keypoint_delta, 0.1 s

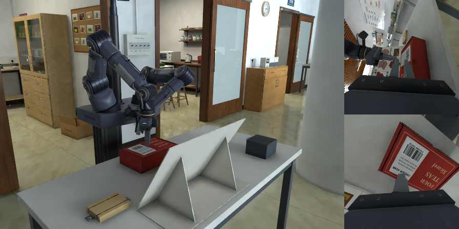R -104 423 1092, 0 100 1, 13 -1 99, 0. L -162 419 1241, -1 18 -98, -19 97 18, 13. Base. Camera 538, 0 26 97, 100 -1 0

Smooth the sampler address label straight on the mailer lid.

R499521500500499495502499504 L500500500 B500500500
